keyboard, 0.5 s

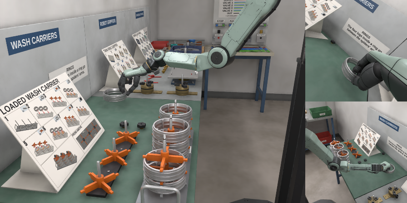R -154 471 1426, -34 94 -2, -94 -34 -6, 2, tips 19 46 148, 30 66 151, 7 68 150, -14 50 68. Base. Camera 543, -1 35 94, 100 2 0

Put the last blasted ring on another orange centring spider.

> d29 r43 s91 e3 x2
